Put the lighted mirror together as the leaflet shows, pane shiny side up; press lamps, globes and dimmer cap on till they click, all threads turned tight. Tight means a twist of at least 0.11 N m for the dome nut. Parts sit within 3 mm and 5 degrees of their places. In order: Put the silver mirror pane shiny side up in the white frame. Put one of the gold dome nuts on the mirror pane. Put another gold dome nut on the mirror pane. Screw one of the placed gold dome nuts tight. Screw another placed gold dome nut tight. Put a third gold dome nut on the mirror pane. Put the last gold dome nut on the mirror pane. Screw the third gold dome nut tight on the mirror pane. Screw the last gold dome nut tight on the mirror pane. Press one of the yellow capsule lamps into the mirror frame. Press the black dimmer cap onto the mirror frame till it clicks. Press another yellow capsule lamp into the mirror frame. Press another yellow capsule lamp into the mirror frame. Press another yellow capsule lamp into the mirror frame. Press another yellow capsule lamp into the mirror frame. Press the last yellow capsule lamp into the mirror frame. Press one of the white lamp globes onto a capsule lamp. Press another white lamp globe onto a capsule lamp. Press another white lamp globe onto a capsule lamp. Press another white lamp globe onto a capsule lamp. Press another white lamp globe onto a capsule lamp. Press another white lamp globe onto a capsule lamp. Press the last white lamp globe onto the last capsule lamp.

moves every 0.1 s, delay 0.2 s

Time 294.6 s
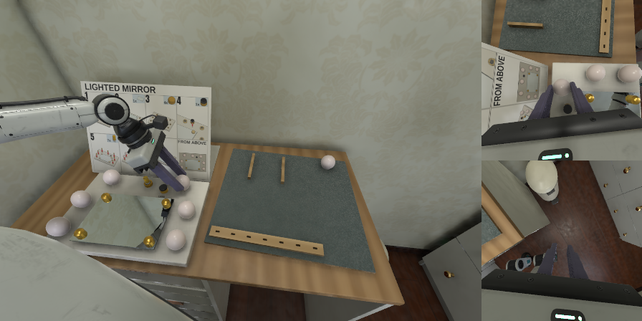C544 R617608251500600500569500428027e626539176 L455615347537593502506500400044e378539292 E526544

L485478502
L473489503
L464496504
L458500504
L457501504
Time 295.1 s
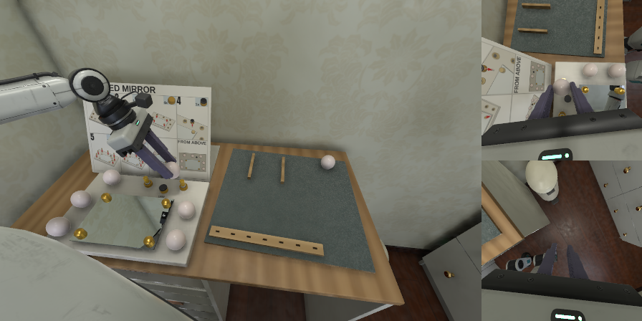C544 R617608251500600500569500428027e626539176 L446604348537593502506500400044e374537286 E526544

L461503504e493500487
L474508503e496502492
L486511502
L494508501
hold
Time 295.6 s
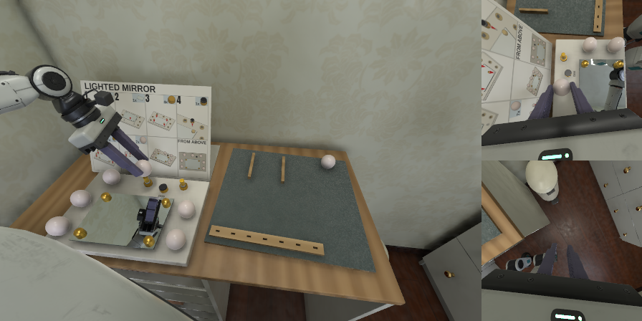C544 R617608251500600500569500428027e627539176 L428605350538593502506500400044e372536280 E526544

hold
hold
hold
L500506500
L500513500
L500518501
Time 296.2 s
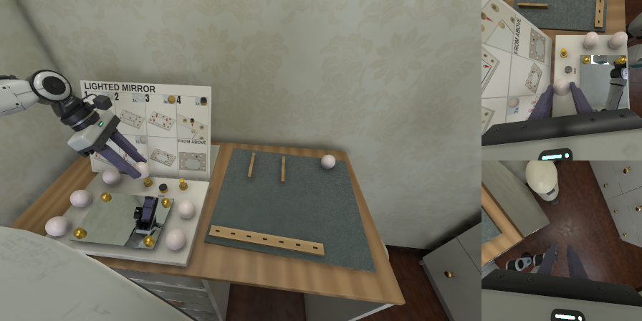C544 R617608251500600500569500428027e626539176 L426608350537593502506500400044e372536280 E526544

L500520500
L500519500
L500516500
L500513500
L499511500
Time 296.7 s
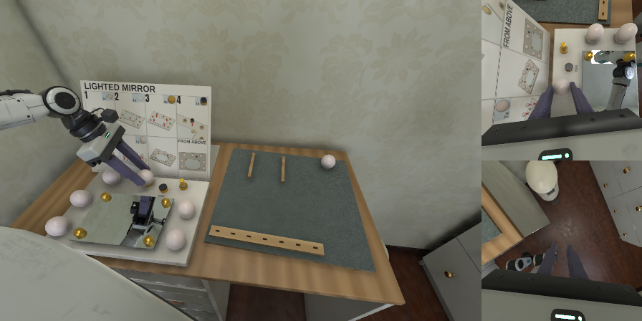C544 R617608251500600500569500428027e626539176 L426617350537593502506500400044e372536282 E526544

L499512500
hold
hold
L499507501500500501500
L499504501
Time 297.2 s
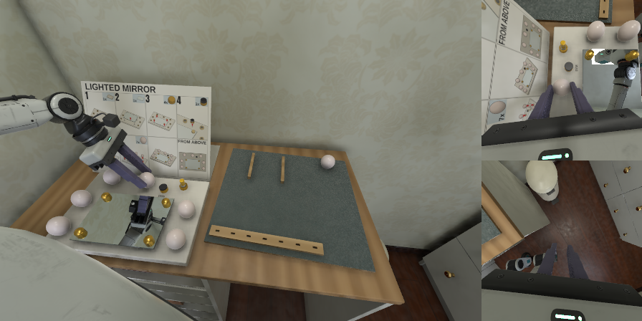C544 R617608251500600500569500428027e626539177 L426618350538592502506500400044e372537283 E526544

L499501501
L499498501
L499497501
hold
hold
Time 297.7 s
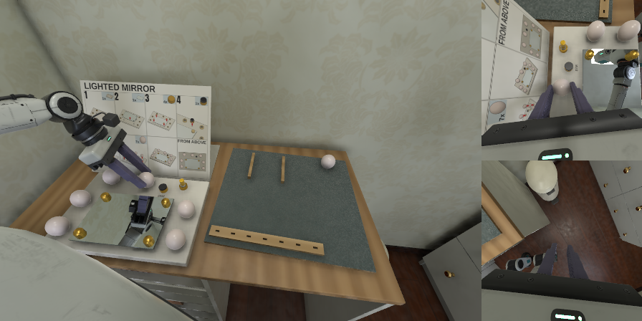C544 R617608251500600500569500428027e626539176 L426618350538593502506500400044e372536281 E526544

L499497501500500500514
hold
hold
hold
hold
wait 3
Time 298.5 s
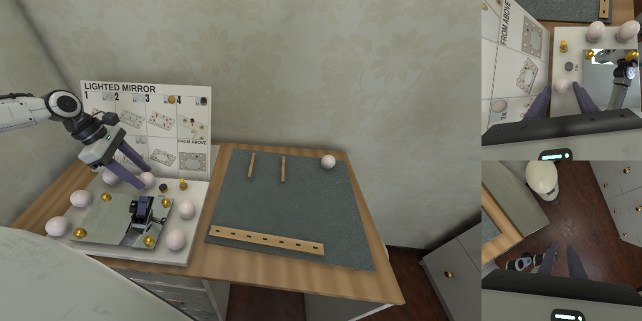C544 R617608251500600500569500428027e626539176 L426618350538593502506500400058e372536281 E526544

L501488500
L502475500
L510469500500499500500
L522471501
L537483502500499499500
L549495503500498498500
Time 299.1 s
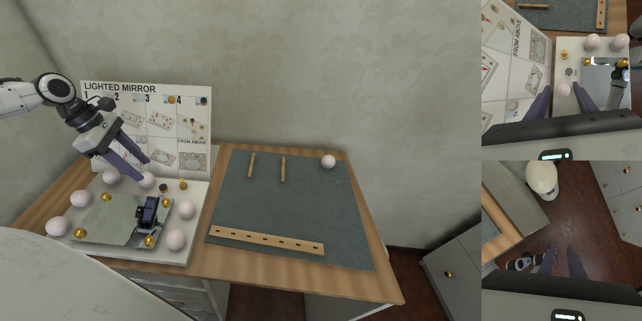C544 R617608251500600500569500428027e627539176 L431605350538593503507500400058e372536282 E526544

L554500503500497498500
L555501503500497498500e515502527
Re501496500 L555501503500498498500e519500528
Re501499500 L554501503501498498500e521500529
L554501504501497498500
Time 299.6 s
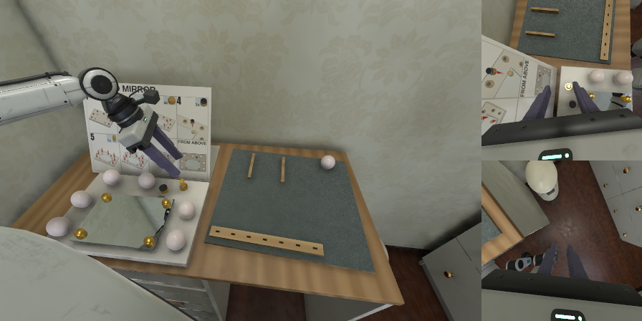C544 R617609251500600500569500428027e626540176 L460606352540591504511499401058e380539296 E526544

L553501503
L543501502500498498500
L531500502
L516500501
L505500501
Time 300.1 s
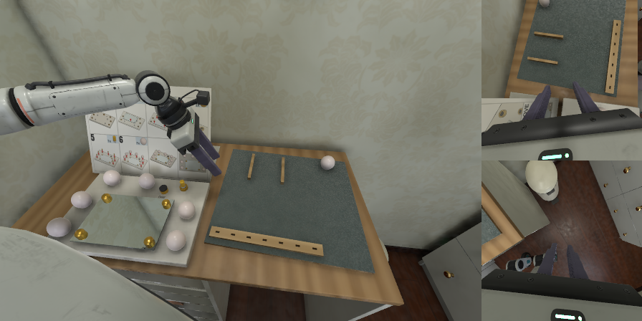C544 R617609251500600500569500428027e626540176 L485606353542590506515499401058e393541309 E526544

hold
hold
B500500499
B500500489
B500500472
R501500499 L502500499 B500500455
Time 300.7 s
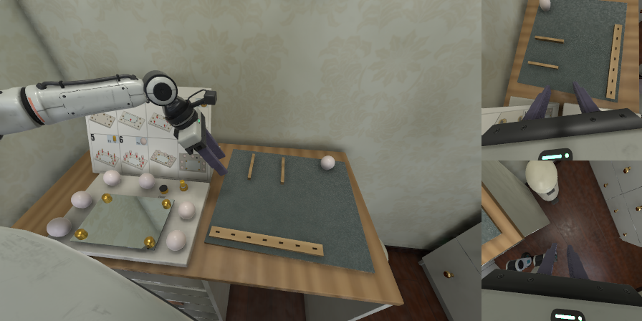C544 R617609251500600500569500428027e626540175 L486606354543590506515500401058e395541311 E526544

B500500448
R500500499 B500500451
B500500464
B500500482
R499500501 L499500501
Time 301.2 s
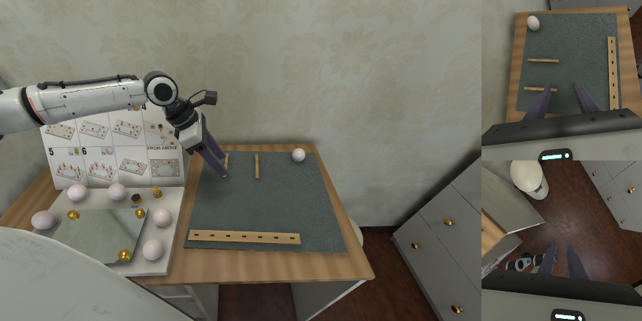C544 R617609251500600500569500428027e626539176 L487606353543590506515500401058e394541310 E526544

L498500501
R500500501 L499500500
hold
hold
hold
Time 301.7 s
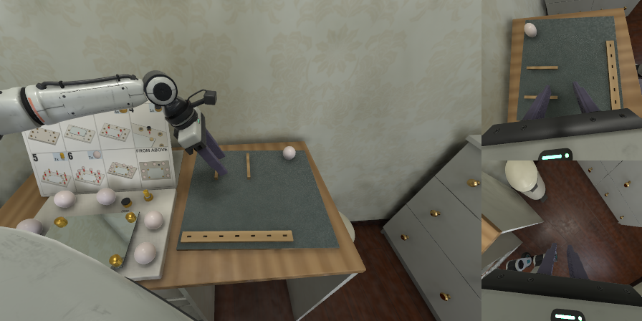C544 R617609251500600500569500428027e627539176 L486606354543590506515500401058e394541310 E526544

L511500506
L523500513500499499500
L535501520500498499500
L542502525500498499500
L546501527501498499500
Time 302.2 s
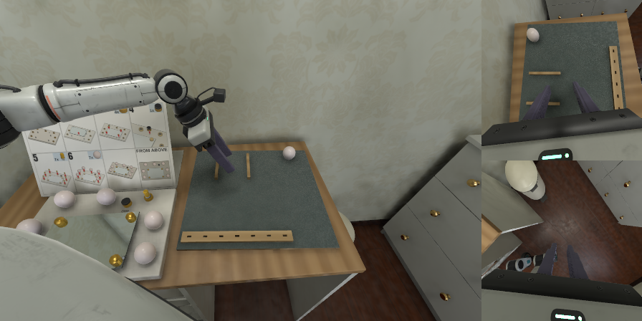C544 R617609251500600500569500428027e626540176 L496606359543590507517499401058e402542316 E526544

L547501528501497498500
L547500529501497498500e547500516
L546500528501497498500
L547500528502497499500
L546502528502497499500
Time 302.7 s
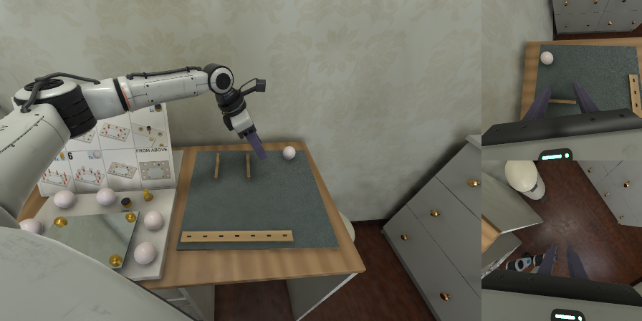C544 R617609251500600500569500428027e626540176 L521607374546589508521498402058e429544326 E526544

L544505527501497498500
L539509524501498498500
L526516516
L513520509
L504514505
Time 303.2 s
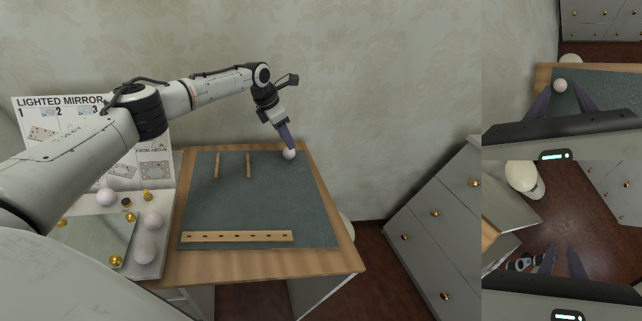C544 R617609251500600500569500428027e626539176 L543611386547588510524498403058e459547325 E526544

L500505502501499500500
hold
hold
hold
hold
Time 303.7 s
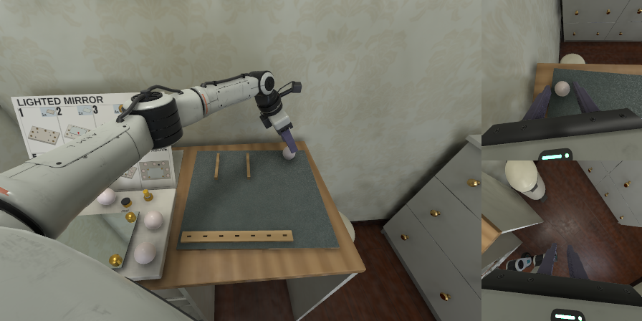C544 R617609251500600500569500428027e626539176 L544615387547588511525499403058e462549325 E526544

L500509501
L501518501501500500500
L501521500
L500518500
L500510500
L500504500
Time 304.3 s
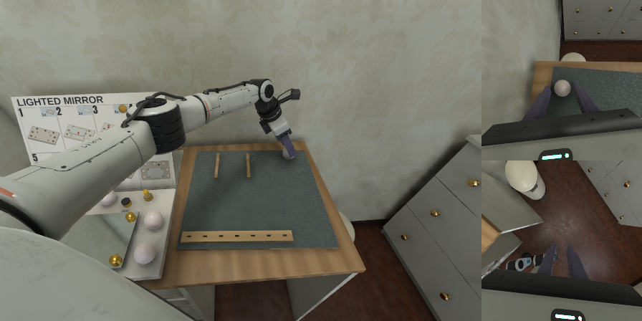C544 R617609251500600500569500428027e626539176 L544621387547587512525500403058e463552324 E526544

hold
L500500500500500500460
L500499500500500500460
L500499500500500500460
hold
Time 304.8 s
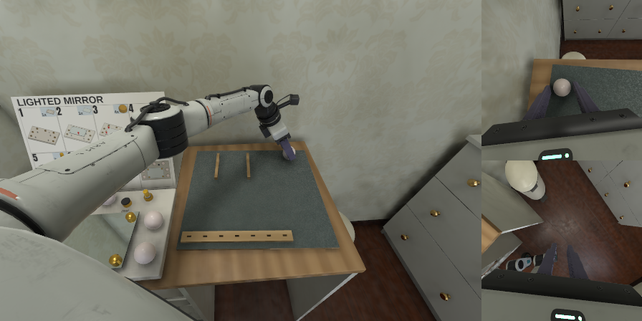C544 R617609251500600500569500428027e626539176 L544624387547587512525500403058e464553323 E526544

L500500501500500500490
L500500500500500500490
L500500500500500500490
hold
hold
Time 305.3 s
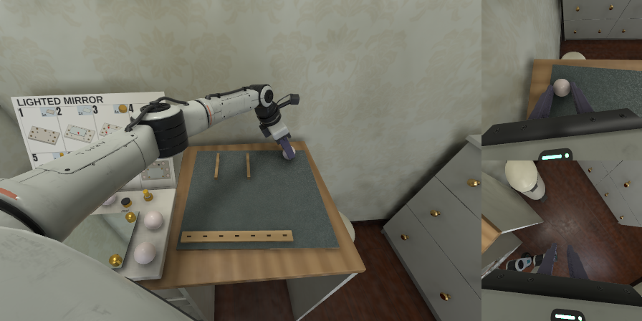C544 R617609251500600500569500428027e626539176 L544624388547588512525500403044e464553323 E526544

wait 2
L500489500
L500476500e491485504
L499463499
L496458497
L485464494
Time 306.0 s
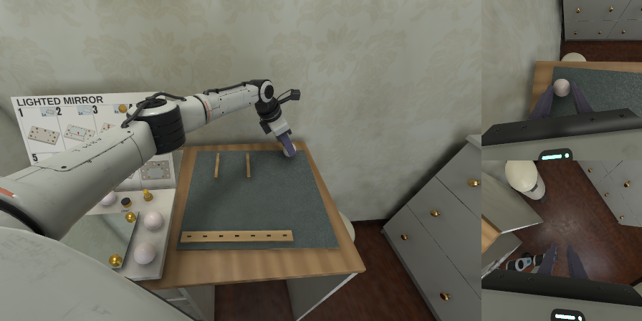C544 R617609251500600500569500428027e626539176 L544616388547587513525501403044e461548325 E526544

L474475489
L463488483
L458496480e443497499
L463500482e455498497
L474500487e470498496
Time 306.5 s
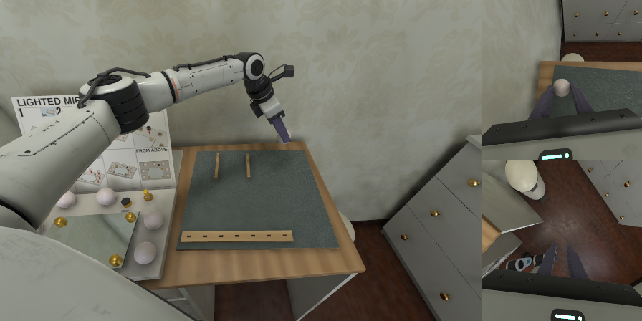C544 R617609251500600500569500428027e626539176 L531602382547587513525501403044e436543327 E526544

L487501493
L496500498
hold
hold
B500500502
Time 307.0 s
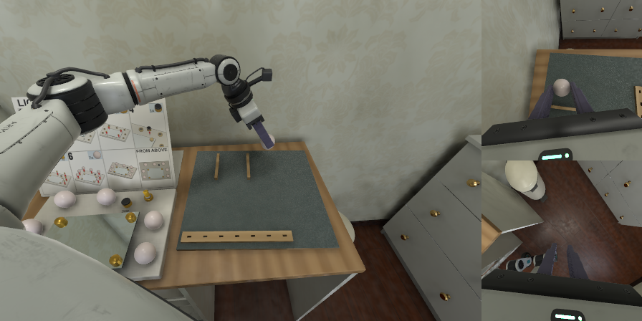C544 R617609251500600500569500428027e626540176 L521602377547587512525500403044e428542326 E526544

B500500511
B500500528
R499500501 L498501501 B500500544
B500500551
B500500546
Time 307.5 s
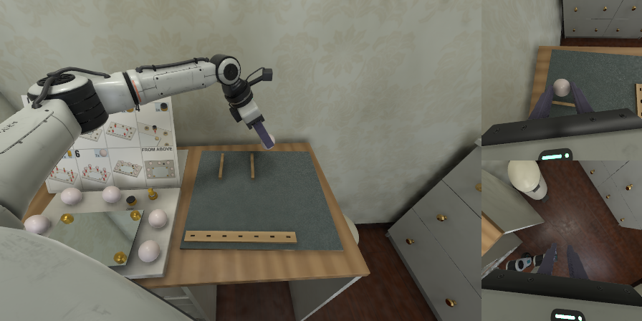C544 R617609251500600500569500428027e627540179 L521602377547588512525500403044e426542325 E526544

B500500533
B500500514
R501500499 L502499499
hold
hold
